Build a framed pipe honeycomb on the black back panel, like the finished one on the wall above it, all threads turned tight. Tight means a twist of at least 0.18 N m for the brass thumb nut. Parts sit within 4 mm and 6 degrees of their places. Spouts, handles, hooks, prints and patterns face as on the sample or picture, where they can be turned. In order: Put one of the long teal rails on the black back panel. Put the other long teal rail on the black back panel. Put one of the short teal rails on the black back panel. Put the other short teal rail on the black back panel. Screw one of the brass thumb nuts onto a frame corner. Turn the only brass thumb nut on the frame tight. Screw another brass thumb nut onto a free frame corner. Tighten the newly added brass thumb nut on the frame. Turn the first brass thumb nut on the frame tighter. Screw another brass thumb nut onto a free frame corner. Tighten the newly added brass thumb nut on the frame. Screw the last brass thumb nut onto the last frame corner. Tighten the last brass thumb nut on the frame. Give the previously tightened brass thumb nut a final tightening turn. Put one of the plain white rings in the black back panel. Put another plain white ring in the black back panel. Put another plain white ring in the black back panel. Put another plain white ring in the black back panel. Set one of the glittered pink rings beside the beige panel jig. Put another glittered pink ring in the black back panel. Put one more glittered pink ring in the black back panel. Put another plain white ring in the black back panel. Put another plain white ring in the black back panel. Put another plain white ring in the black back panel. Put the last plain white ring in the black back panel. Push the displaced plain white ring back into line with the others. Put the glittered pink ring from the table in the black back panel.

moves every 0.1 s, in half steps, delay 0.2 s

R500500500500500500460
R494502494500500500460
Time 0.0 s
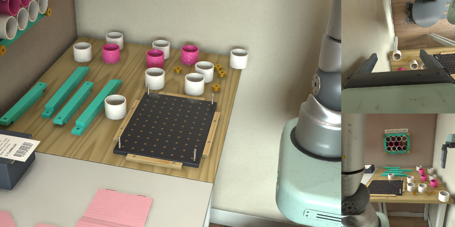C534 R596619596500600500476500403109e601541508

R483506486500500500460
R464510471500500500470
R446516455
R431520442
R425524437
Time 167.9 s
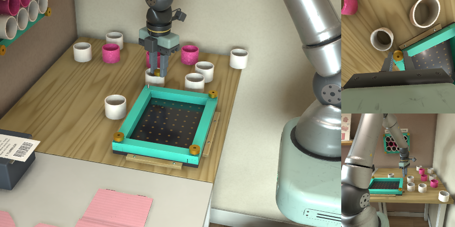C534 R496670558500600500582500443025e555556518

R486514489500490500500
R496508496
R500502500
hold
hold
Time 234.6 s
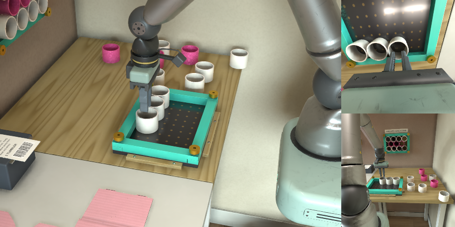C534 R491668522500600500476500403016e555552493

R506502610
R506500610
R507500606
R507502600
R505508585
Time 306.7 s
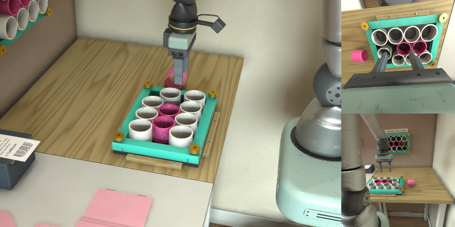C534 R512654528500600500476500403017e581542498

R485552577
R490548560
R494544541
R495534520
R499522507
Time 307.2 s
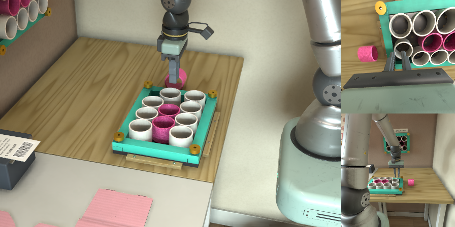C534 R509667544501600500476500403016e567548509

R499510501
hold
hold
R501500499
hold
R500508500
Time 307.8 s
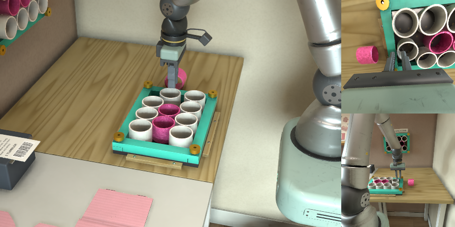C534 R509670545500600500476501403016e565549510

R499518501
R499524501
R500524500
R501520499
R500514500
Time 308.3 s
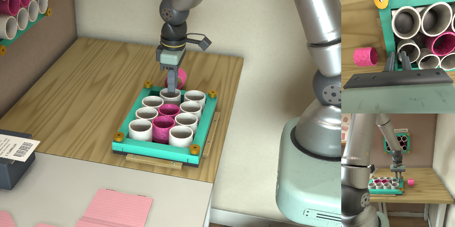C534 R509674545500600500476501403016e562551512

R500506500
hold
R500500500499500501484
hold
hold
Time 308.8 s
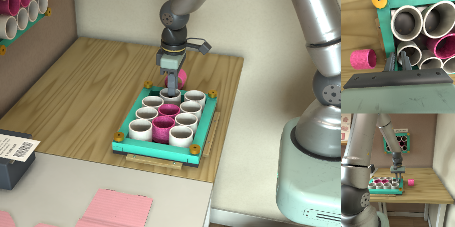C534 R509676545500600500476500403007e561551512

hold
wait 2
R493498504
R485498510
R479500510
R478500509
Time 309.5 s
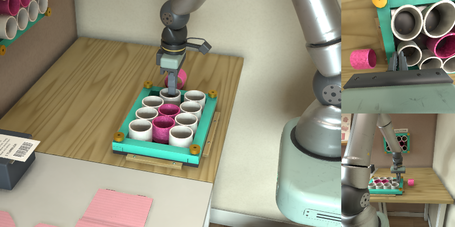C534 R507676546500600500476500403004e560552513

R476500508
R476500508
R482502505
R489502503
hold
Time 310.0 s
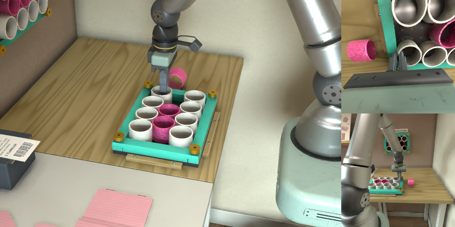C534 R501676548500600500476500403004e557554515

R499500501
hold
hold
R500500500500500500512
hold
hold
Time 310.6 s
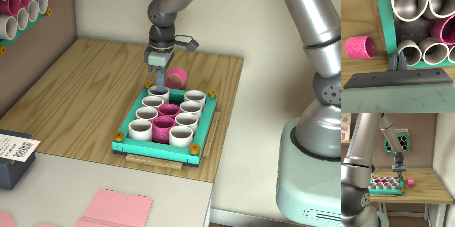C534 R501676549500600500476500403016e556555515

hold
R500498500
R500492500
R500482500
R500472500
R500468500
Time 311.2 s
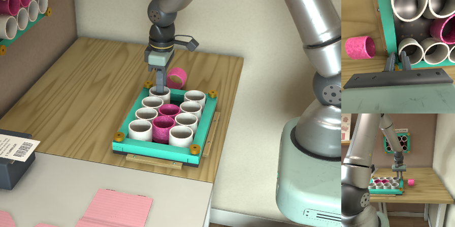C534 R501674549500600500476500403016e557554514

R500476500
R500484500
hold
hold
hold
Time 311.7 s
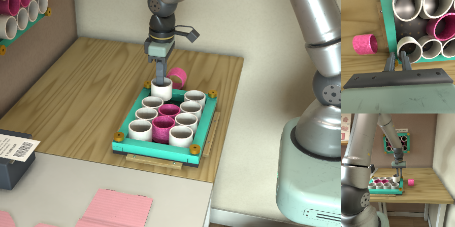C534 R501669549500600500476500403016e560552513

R500504500
R497510500500502500500
R499514499500512500500
R500516500500522500500
R503514500500530500500
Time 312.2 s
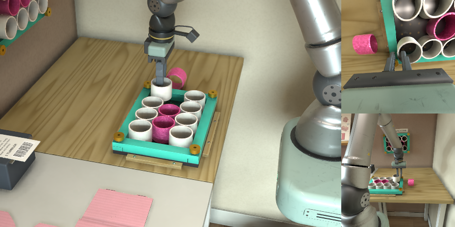C534 R500671549500600500472500404016e559553513

R506514500500536500500
R507512498500538500500
R507510498500538500500
R507508498500538500500
R507506496500538500500
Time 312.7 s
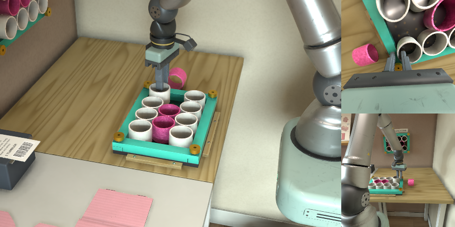C534 R502674548500600500445500416016e557554512

R507506496500538500500
R507504496500538500500
R507502496500538500500
R507502493500536500500
R507502493500536500500
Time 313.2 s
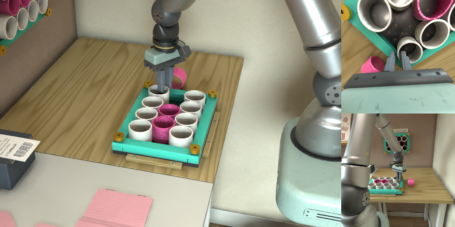C534 R503676547500600500419500441016e556553509

R506502494500538500500
R504502493500536500500
R504502493500532500500
R504502496500520500500
hold
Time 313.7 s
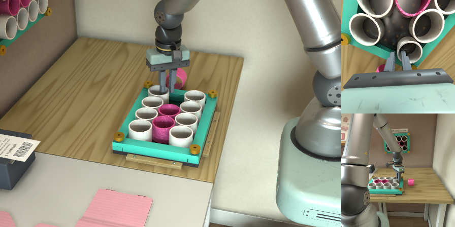C534 R505676545500600500404500472016e555553506

R500500500
hold
R500500500500498500505
R499500499
R496500496
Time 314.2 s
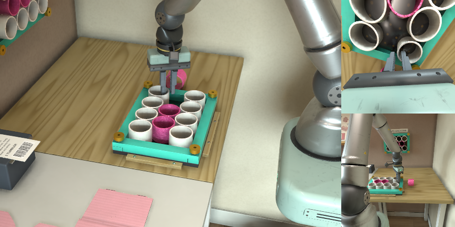C534 R505676545500600500402500478017e555553506

R496500493
R496500493
R496500493
R497500494
hold
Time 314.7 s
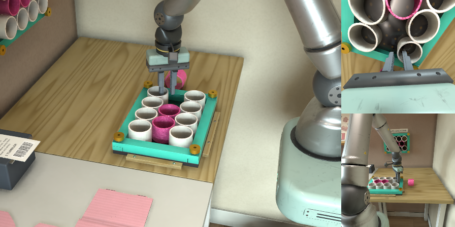C534 R504676544500600500403500477021e555553505

hold
hold
R500488500
R499474499
R497464494500492500500
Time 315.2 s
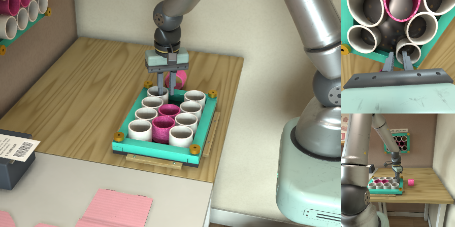C534 R504674543500600500403500477021e555553505

R494464489501480499493
R488476481500460500500
R484492474500442500500
R481500468499430499500
R479500461500424500500
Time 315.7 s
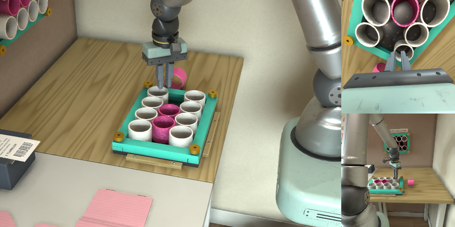C534 R502668539500600500413500451014e560550503

R481500462500426500500
R482500467500432500500
R484504474500442500500
R488506478500454500500
R493508485500470500500
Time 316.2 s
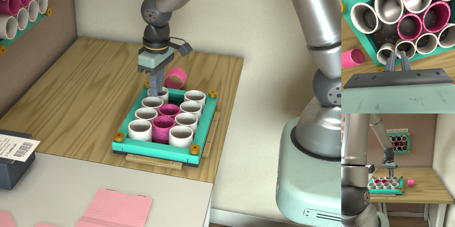C534 R497669530500600500461500408014e559550503

R496510490500484500500
hold
R500502500500498500500
hold
hold
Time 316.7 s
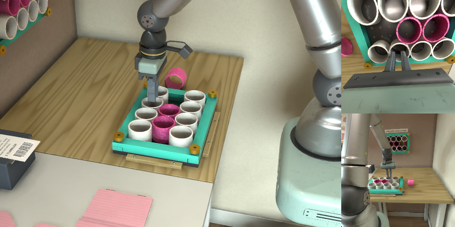C534 R496670528500600500477500403014e558551504

R499510499
R497518500
R499522501
R501522501
R501520501
R500516503500500500514
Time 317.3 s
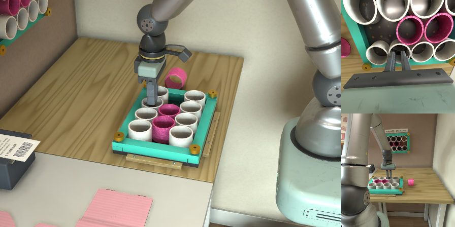C534 R495675528500600500476500403014e556553505

hold
R500502500
hold
hold
hold
R500500500500500500486
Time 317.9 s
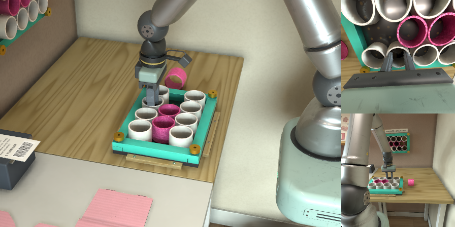C534 R495677528500600500476500403028e554553505

hold
hold
hold
R500492500
R500480500
R498468496
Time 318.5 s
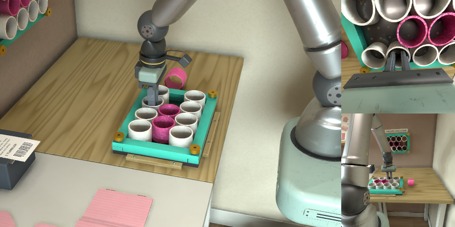C534 R495676528500600500476500403014e555553505

R497460486
R492466468
R486482442
R484502435
R489516448
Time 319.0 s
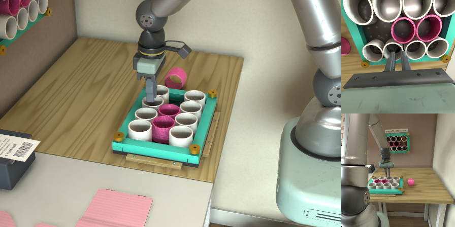C534 R493668521500600500476500403014e559550501

R494526469
R497532486
R500530497
R501524501
R500516503500502500514
